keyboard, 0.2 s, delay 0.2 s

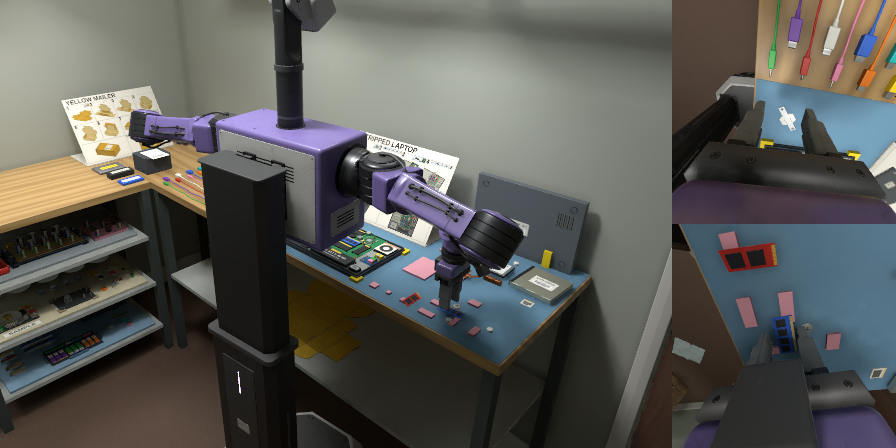R 302 802 1159, 0 100 0, 66 0 76, 38. L -250 757 1642, -1 100 0, 70 1 72, 52. Base. Camera 840, 0 45 89, 100 -1 0

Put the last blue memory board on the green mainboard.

R> s1
